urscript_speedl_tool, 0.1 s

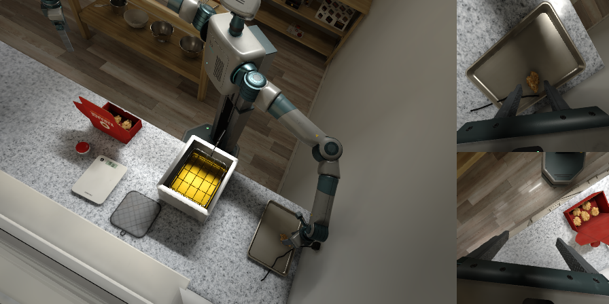R -596 876 977, -1 100 0, 37 0 -93, 128. L 553 1141 132, 0 100 0, 82 0 57, 59. Base. Camera 1214, 18 87 45, 98 -20 0

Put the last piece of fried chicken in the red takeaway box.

speedl(in_tool([0.000, 0.000, 0.000, 0.00, 0.00, 0.00]), a=5) # right
rq_move(0) # right
speedl(in_tool([-0.003, 0.000, 0.113, 0.00, 0.00, 0.00]), a=5) # left
rq_move(144) # left
set_base([0.000, 0.000, 0.00])
